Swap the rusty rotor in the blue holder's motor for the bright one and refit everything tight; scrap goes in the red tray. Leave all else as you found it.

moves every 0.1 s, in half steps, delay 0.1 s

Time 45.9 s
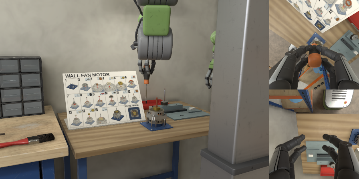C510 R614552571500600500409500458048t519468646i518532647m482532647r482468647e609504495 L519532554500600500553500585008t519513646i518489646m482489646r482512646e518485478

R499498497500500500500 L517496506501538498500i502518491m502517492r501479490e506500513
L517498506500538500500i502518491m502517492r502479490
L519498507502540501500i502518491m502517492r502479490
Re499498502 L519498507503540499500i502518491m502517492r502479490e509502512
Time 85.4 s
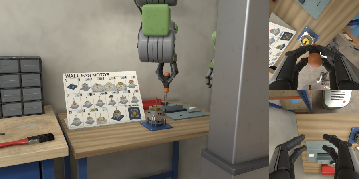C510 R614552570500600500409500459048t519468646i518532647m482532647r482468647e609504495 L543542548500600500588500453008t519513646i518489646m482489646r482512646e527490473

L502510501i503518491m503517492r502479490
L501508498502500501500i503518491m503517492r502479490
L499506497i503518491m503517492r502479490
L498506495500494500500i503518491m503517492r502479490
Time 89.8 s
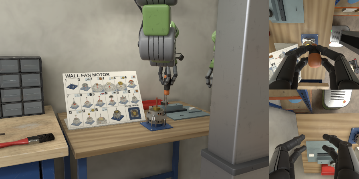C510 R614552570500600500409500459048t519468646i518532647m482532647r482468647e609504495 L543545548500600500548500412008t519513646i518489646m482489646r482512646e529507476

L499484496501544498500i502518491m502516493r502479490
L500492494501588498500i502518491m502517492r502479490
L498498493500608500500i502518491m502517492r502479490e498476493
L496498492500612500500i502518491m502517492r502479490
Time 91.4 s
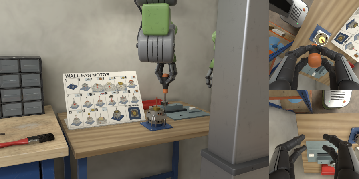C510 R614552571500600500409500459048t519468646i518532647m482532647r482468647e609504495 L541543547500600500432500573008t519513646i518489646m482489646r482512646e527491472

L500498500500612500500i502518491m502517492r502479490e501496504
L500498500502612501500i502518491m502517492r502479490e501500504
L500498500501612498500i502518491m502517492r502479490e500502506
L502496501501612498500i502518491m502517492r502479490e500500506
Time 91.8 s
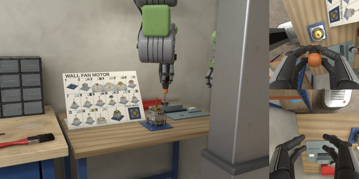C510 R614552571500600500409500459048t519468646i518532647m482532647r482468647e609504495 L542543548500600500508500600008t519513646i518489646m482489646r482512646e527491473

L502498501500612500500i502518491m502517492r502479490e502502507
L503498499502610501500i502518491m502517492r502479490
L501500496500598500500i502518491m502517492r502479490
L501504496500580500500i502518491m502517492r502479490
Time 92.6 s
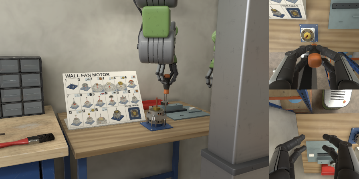C510 R614552570500600500409500459048t519468646i518532647m482532647r482468647e609504495 L543544549500600500591500541008t519513646i518489646m482489645r482512646e527490473

L496508494500456500500i502518492m502516493r502479490
L497508497500482500500i502518492m502516493r502479490
Li502518492m502516493r502479491
Li502518492m502516493r502479491
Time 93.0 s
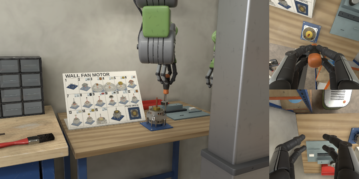C510 R614552570500600500409500459048t519468646i518532647m482532647r482468647e609504495 L542544549500600501579499561008t519513646i518489646m482489646r482512646e527491473

L498506495i502518492m502516493r502479491
L498496495i502518492m502516493r502479490
L498486495i502518492m502516493r502479490
L499484497500508500500i502518491m502517493r502479490
L501490498500524500500i502518491m502517493r502479490
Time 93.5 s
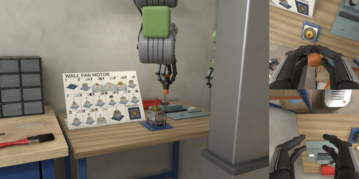C510 R614552571500600500409500459048t519468646i518532647m482532647r482468647e609504495 L542542549500600500579500561008t519513646i518489646m482489646r482512646e527490473

L501496496500558500500i502518491m502517492r502479490
L502498494500584500500i502518491m502517492r502479490
L501498496500562500500i502518491m502517492r502479490
L501498498500524500500i502518491m502517492r502479490
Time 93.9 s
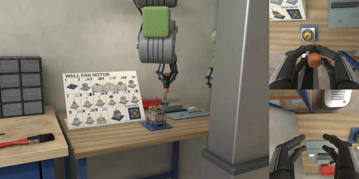C510 R614552570500600500409500459048t519468646i518532647m482532647r482468647e609504495 L543542549500600500598500521008t519513646i518489646m482489646r482512646e528487473

L499498497i502518491m502517492r502479490
Li502518491m502517492r502479490
L498500495i502518491m502517492r502479490
L498504493i502518491m502517492r502479490
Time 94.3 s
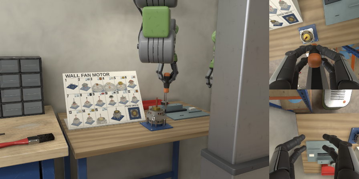C510 R614552571500600500409500459048t519468646i518532647m482532647r482468647e609504495 L543542549500600500599500517008t519513646i518489646m482489646r482512646e528487473

L497506490i502518491m502517492r502479490
Re499498502 L496508492i502518491m502517492r502479490e498518499
Re499496502 L498508495i502518491m502517492r502479490e499522502
R499500497 L499508497i502518491m502517492r502479490
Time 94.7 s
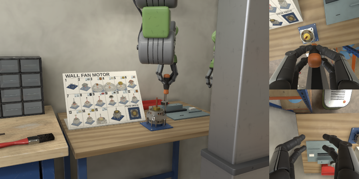C510 R614552570500600500409500459048t519468646i518532647m482532647r482468647e609504495 L542544548500600500599500517008t519513646i518489646m482489646r482512646e527490473

L499506497500498500500i502518491m502517492r502479490
L499506496500482500500i502518492m502517492r502479490
L498506495500466500500i502518492m502517493r502479490
L498506495500456500500i502518492m502517493r502479490
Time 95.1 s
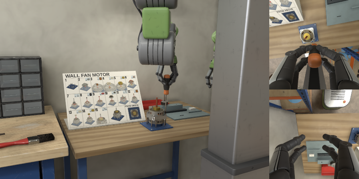C510 R614552570500600500409500459048t519468646i518532647m482532647r482468647e609504495 L542544548500600500596500529008t519513646i518489646m482489646r482512646e527492473

L498506495500454500500i502518492m502517493r502479490
L497506497500454500500i502518492m502517492r502479490
L499506497500458500500i502518492m502517492r502479490
L499506496498472499500i502518491m502517492r502479490
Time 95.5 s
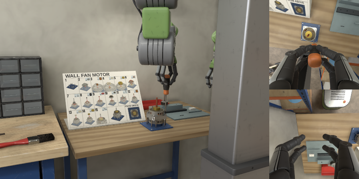C510 R614552570500600500409500459048t519468646i518532647m482532647r482468647e609504495 L542545548500600500581500558008t519513646i518489646m482489646r482512646e527494473

Li502518491m502517492r502479490
Li502518492m502517493r502479490
Li502518492m502517492r502479490
L498504495500492500500i502518492m502517492r502479490
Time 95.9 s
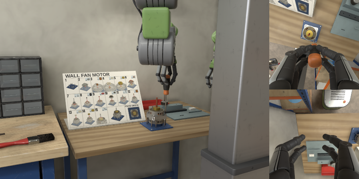C510 R614552571500600500409500459048t519468646i518532647m482532647r482468647e609504495 L542545548500600500579500562008t519513646i518489646m482489646r482512646e527494473

L498504495499454502500i502518492m502517492r502479490
L498504495499412502500i502518492m502517492r502479490
L499504496500392500500i502518492m502517492r502479490
L499504496500388500500i502518492m502517492r502479490
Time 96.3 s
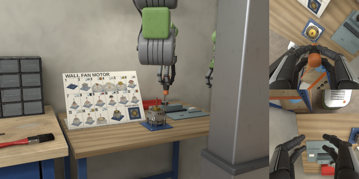C510 R614552571500600500409500459048t519468646i518532647m482532647r482468647e609504495 L542545548500600500537500593008t519513646i518489646m482489646r482512646e527497473

L499504496500386500500i502518492m502517493r502479490
L499504496500386500500i502518492m502517493r502479490
L499504497498386499500i502518492m502517492r502479490
L499504497498386499500i502518492m502517492r502479490
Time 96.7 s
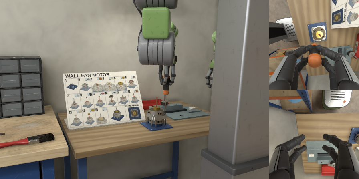C510 R614552570500600500409500459048t519468646i518532647m482532647r482468647e609504495 L542545548500600500456500590008t519513646i518489646m482489646r482512646e528502474

L499504497500388500500i502518492m502517492r502479490
L499504496500386500500i502518492m502517492r502479490
L499504496500386500500i502518492m502517492r502479490e501508503
L499504496500386500500i502518492m502517492r502479490
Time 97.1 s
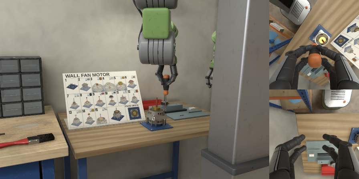C510 R614552571500600500409500459048t519468646i518532647m482532647r482468647e609504495 L543545548500600500404500528008t519513646i518489646m482489646r482512646e528505475

L498504495500388500500i502518492m502517492r502479490e499504504
Re499508502 L497504497500388500500i502518492m502517492r502479490e499500502
R499498497 L497504497500386500500i502518492m502517492r502479490e499500502
L497504497500386500500i502518492m502517492r502479490e499502502
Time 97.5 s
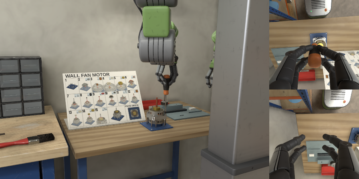C510 R614552570500600500409500458048t519468646i518532647m482532647r482468647e609504495 L542545548500600500414500448008t519513646i518489646m482489646r482512646e528505475

L497504497500386500500i502518492m502517492r502479490e498502499
L497504497500386500500i502518492m502517492r502479490e500502500
L499504496500386500500i502518492m502517492r502479490e500504500
L499504496500388500500i502518492m502517492r502479490e500504500
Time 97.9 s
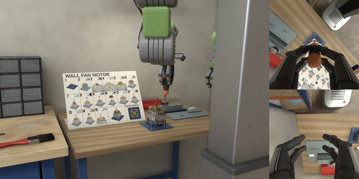C510 R614552570500600500409500459048t519468646i518532647m482532647r482468647e609504495 L542545548500600500481500402008t519513646i518489646m482489646r482512646e528505476

L498504495500400500500i502518492m502517492r502479490
L497502497500418500500i502518492m502517492r502479490
L497494497500450500500i502518492m502517492r502479490
L499486497500488500500i502518492m502517492r502479490
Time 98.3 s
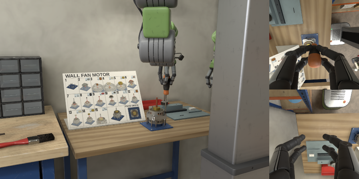C510 R614552571500600500409500459048t519468646i518532647m482532647r482468647e609504495 L542544548500600500538500407008t519513646i518489646m482489646r482512646e528506476

L499486497500542500500i502518492m502517492r502479490
L499492496500588500500i502518491m502517492r502479490
L499496496500608500500i502518491m502517492r502479490
L499498496500612500500i502518491m502517492r502479490
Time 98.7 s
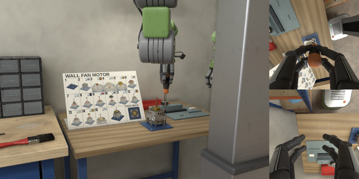C510 R614552571500600500409500459048t519468646i518532647m482532647r482468647e609504495 L542543548500600500487500401008t519513646i518489646m482489646r482512646e528503475

L499498496500612500500i502518492m502517492r502479490
L499498497501612498500i502518492m502517492r502479490
L499498497501612498500i502518492m502517492r502479490
L499498496500612500500i502518492m502517492r502479490
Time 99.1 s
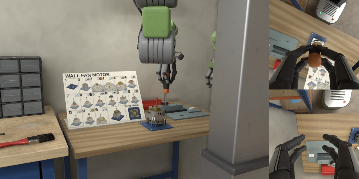C510 R614552571500600500409500459048t519468646i518532647m482532647r482468647e609504495 L542543548500600500418500443008t519513646i518489646m482489646r482512646e528499474

L499498496500610500500i502518491m502517492r502479490
L499498496500610500500i502518491m502517492r502479490
L499498497500612500500i502518491m502517492r502479490
L499498497500612500500i502518492m502517492r502479490
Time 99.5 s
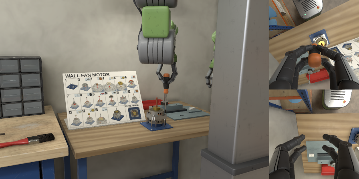C510 R614552571500600500409500459048t519468646i518532647m482532647r482468647e609504495 L542543548500600500402500522008t519513646i518489646m482489646r482512646e528495473

L499498497501612498500i502518492m502517492r502479490
L498498495501612498500i502518492m502517492r502479490
L498496495502612501500i502518492m502517492r502479490
L499496497502612501500i502518491m502517492r502479490e500490500
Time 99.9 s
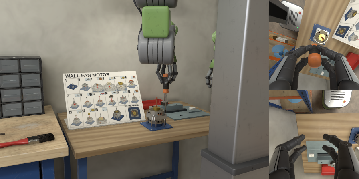C510 R614552571500600500409500459048t519468646i518532647m482532647r482468647e609504495 L542543548500600500450500587008t519513646i518489646m482489646r482512646e527491472

L499498497500612500500i502518491m502517492r502479490e501498504
L499500496500612500500i502518491m502517492r502479490e501500504
L499498497500612500500i502518492m502517492r502479490e499500502
L499498497500612500500i502518492m502517492r502479490e499502502
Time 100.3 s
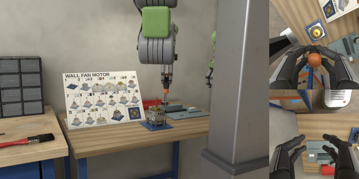C510 R614552571500600500409500459048t519468646i518532647m482532647r482468647e609504495 L542543548500600500531500595008t519513646i518489646m482489646r482512646e527491473

L497498497500612500500i502518492m502517492r502479490
L499498497501610498500i502518492m502517492r502479490
L499500496501598498500i502518491m502517492r502479490
L499502496500580500500i502518491m502517492r502479490
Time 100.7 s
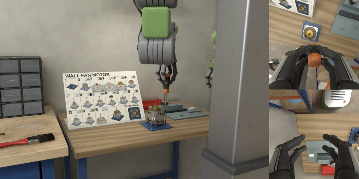C510 R614552571500600500409500459048t519468646i518532647m482532647r482468647e609504495 L542543548500600500589500545008t519513646i518489646m482489646r482512646e527489472

L499508497502546501500i502518491m502517492r502479490
L499512497503510499500i502518492m502517492r502479490
L498510495500472500500i502518492m502517492r502479490
L498504495498446499500i502518492m502517492r502479490
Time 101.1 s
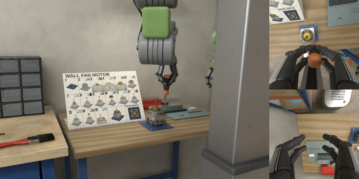C510 R614552570500600500409500459048t519468646i518532647m482532647r482468647e609504495 L542544548500600500594500534008t519513646i518489646m482489646r482512646e527490472

L499504497500456500500i502518492m502517492r502479490
L499504497i502518492m502517492r502479490
Li502518492m502517492r502479490
Li502518492m502517492r502479490
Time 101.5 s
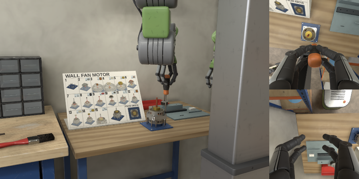C510 R614552570500600500409500459048t519468646i518532647m482532647r482468647e609505495 L542544548500600501586500551008t519513646i518489646m482489646r482512646e527491472

L498504495498492499500i502518492m502517492r502479490
L498504495498452499500i502518492m502517492r502479490
L499504496500410500500i502518492m502517492r502479490
L499504496500390500500i502518492m502517492r502479490
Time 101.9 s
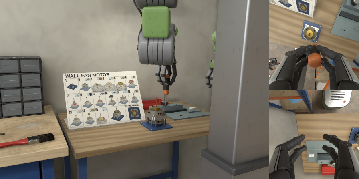C510 R614552570500600500409500459048t519468646i518532647m482532647r482468647e609505495 L542544548500600500565500576008t519513646i518489646m482489646r482512646e527493473

L499504496500388500500i502518492m502517492r502479490
L498504495498386499500i502518492m502517492r502479490
L499504496498386499500i502518492m502517492r502479490
L499504496500386500500i502518492m502517492r502479490
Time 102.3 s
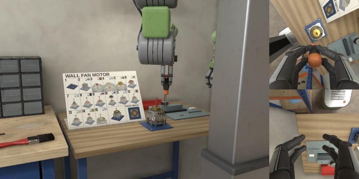C510 R614552570500600500409500459048t519468646i518532647m482532647r482468647e609505495 L542544548500600500488500599008t519513646i518489646m482489646r482512646e527497473

L499504496500384500500i502518492m502517492r502479490
L499504496498384499500i502518492m502517492r502479490
L499504496498386499500i502518492m502517492r502479490
L499504496498386499500i502518492m502517492r502479490
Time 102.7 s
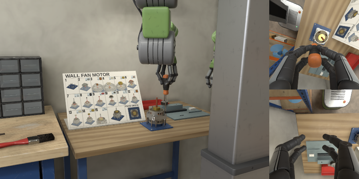C510 R614552570500600500409500459048t519468646i518532647m482532647r482468647e609505495 L542544548500600500419500558008t519513646i518489646m482489646r482512646e528502474

L499504497500386500500i502518492m502517492r502479490
L497504497500386500500i502518492m502517492r502479490
L498504495500386500500i502518492m502517492r502479490e499508504
Re499498502 L499504496500384500500i502518492m502517492r502479490e500498500
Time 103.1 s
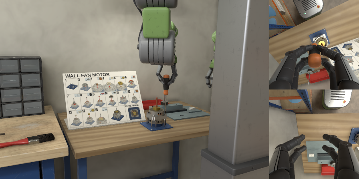C510 R614552570500600500409500459048t519468646i518532647m482532647r482468647e609504495 L542544548500600500402500480008t519513646i518489646m482489646r482512646e528505475

L499504496500384500500i502518492m502517492r502479490e499500502
L498504495500386500500i502518492m502517492r502479490e499506504
L497504497500386500500i502518492m502517492r502479490e499504504
L497504497500384500500i502518492m502517492r502479490e499502504
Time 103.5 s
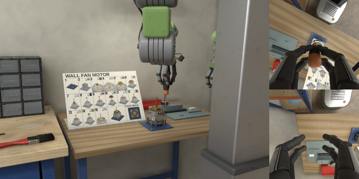C510 R614552570500600500409500459048t519468646i518532647m482532647r482468647e609505495 L542544548500600500449500414008t519513646i518489646m482489646r482512646e528505476

L497504497500386500500i502518492m502517492r502479490e497502501
L498504495500386500500i502518492m502517492r502479490e499506502
L498502495500392500500i502518492m502517492r502479490
L498494495500430500500i502518492m502517492r502479490
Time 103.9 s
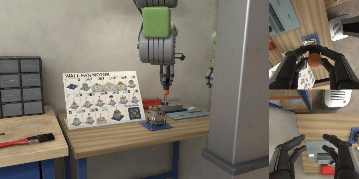C510 R614552570500600500409500459048t519468646i518532647m482532647r482468647e609505495 L542544548500600500528500404008t519513646i518489646m482489646r482512646e528506476

L499486497500480500500i502518492m502517492r502479490
L499486497500540500500i502518492m502517492r502479490
L499492496500588500500i502518491m502517492r502479490
L499496496500608500500i502518491m502517492r502479490
